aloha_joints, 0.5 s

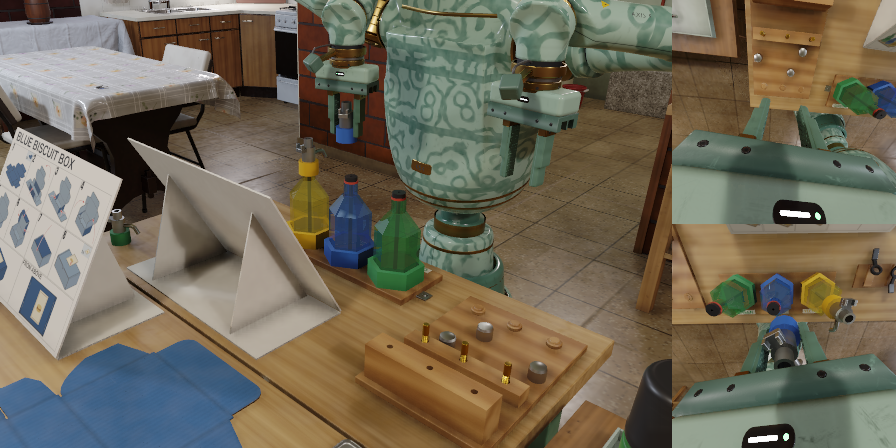R joints 123 10 -105 107 138 -87 96, 381 11 281, -1 0 -100, 33 -95 0, 40. L joints 142 81 -123 116 141 -119 74, 391 410 307, 1 -1 -100, 0 -100 1, 39. Torso joints 314. Base. Camera 1096 867 590, -57 -71 -42, -78 63 1
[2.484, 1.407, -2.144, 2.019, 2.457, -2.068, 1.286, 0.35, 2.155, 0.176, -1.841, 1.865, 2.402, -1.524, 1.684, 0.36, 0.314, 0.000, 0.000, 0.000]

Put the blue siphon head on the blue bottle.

[2.484, 1.408, -2.144, 2.019, 2.457, -2.068, 1.285, 0.35, 2.121, 0.110, -1.875, 1.827, 2.338, -1.461, 1.761, 0.00, 0.314, 0.000, 0.000, 0.000]
